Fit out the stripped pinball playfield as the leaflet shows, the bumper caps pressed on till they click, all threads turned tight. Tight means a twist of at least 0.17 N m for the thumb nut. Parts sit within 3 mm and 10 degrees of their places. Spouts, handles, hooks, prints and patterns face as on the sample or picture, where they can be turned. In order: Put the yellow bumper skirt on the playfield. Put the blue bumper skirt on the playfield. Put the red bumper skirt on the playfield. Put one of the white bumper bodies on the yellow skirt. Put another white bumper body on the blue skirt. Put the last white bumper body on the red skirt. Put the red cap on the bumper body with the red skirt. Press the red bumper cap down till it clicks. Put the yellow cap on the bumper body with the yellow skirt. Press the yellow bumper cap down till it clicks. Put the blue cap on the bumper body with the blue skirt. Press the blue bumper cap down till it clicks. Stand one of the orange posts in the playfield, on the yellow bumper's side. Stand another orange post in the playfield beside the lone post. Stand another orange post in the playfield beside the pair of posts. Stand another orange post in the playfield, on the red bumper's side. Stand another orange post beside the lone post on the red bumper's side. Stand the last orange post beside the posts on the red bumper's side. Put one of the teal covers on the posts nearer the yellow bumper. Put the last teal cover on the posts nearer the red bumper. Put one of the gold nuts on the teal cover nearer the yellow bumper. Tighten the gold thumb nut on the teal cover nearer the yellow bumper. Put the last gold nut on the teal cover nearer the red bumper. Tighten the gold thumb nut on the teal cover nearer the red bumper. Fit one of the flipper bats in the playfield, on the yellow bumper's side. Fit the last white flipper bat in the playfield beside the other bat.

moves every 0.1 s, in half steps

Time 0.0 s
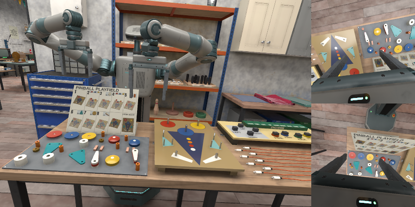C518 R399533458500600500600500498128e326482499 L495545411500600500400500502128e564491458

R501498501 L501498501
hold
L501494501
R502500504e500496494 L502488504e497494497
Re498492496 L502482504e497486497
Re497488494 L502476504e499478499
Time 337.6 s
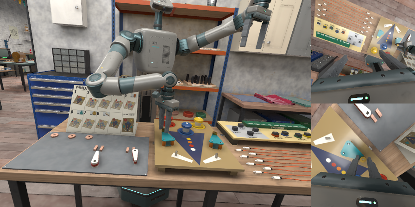C518 R518593432500600500432500573033e434539436 L621482460500600500413500451128e641436540

R500498503501358499500
R499498501501350499500
R499498501500346500500
R499498501500344500500
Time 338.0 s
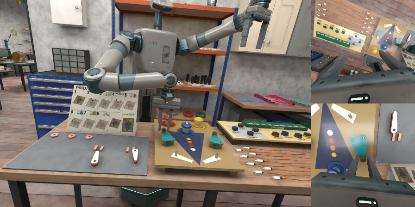C518 R518593432499600500400499503033e433533433 L621482460500600500413500451128e641436540

R499498501500344500500
R499498501500344500500
R499498501501344499500
R499498501501344499500
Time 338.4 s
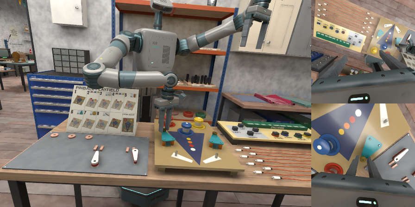C518 R518593432499600500431499428033e433527430 L621482460500600500413500451128e641436540

R499498501503344500500e503458481
R499498501500344500500
R499498501500344500500
R500498503500344500500
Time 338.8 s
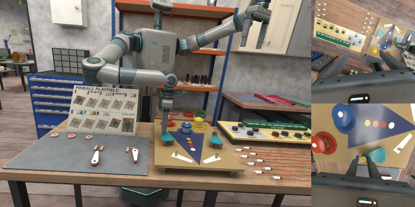C518 R518593432499600500496500400033e434521427 L621482460500600500413500451128e641436540

R499496501500344500500
R500498503501344499500
R499498501501344499500
R499498501503344500500
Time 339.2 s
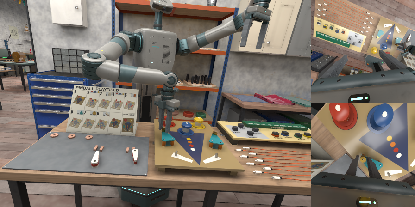C518 R518593432500600500578500437033e434516425 L621482460500600500413500451128e641436540

R499498501500344500500
R499498501500344500500e509464487
R499498501500344500500
R499498501500344500500
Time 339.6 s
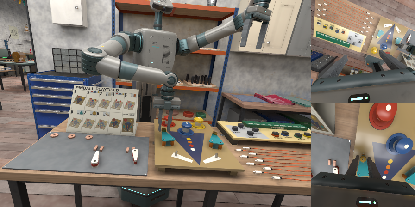C518 R518593432500600500599500515033e435510423 L621482460500600500413500451128e641436540

R499498501500350500500
R499498501500358500500
R500498503500386500500
R500498503500426500500
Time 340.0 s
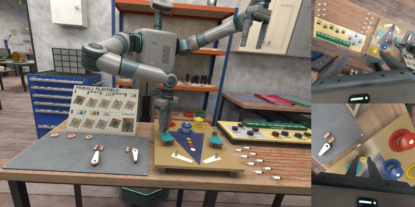C518 R518593432500600500569500573033e436506422 L621482460500600500413500451128e641436540

hold
hold
hold
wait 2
R499498501500500500467
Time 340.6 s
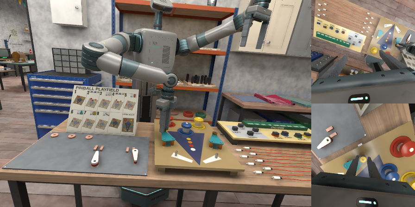C518 R518593432500600500556500583033e436506422 L621482460500600500413500451128e641436540

hold
hold
hold
R499498501500518500500
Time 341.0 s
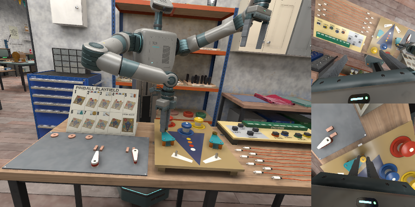C518 R518593432500600500556500583024e436506422 L621482460500600500413500451128e641436540

R499498501500550500500
R499498501500588500500
R499498501500620500500
R499498501500640500500e500520506
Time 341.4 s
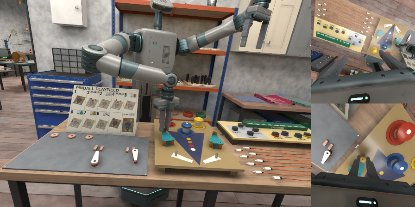C518 R518593432500600500587500549024e435508422 L621482460500600500413500451128e641436540

R499498501500650500500
R499496501500654500500
R499496501500654500500
R499496501499648501500
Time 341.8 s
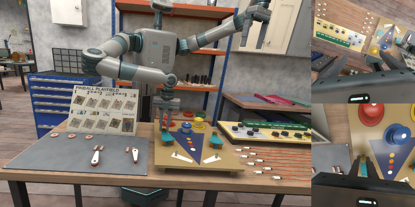C518 R518593432500600500596500471024e434512424 L621482460500600500413500451128e641436540

R499496501499638501500
R499496501499608501500
R499496501500568500500
hold
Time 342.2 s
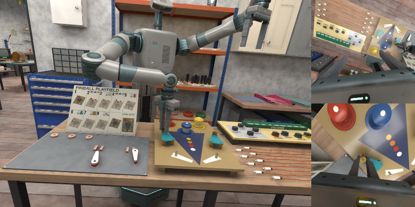C518 R518593432500600500567500425024e434516425 L621482460500600500413500451128e641436540

hold
hold
hold
hold
R499496501500544500500
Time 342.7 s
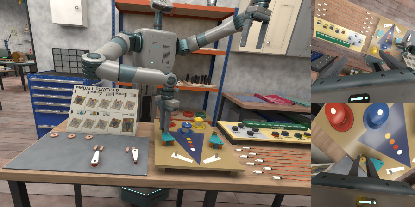C518 R518593432500600500564500423024e434516425 L621482460500600500413500451128e641436540

R499496501501588501500
R499496501501626501500
R499496501501632501500
R499496501501602501500
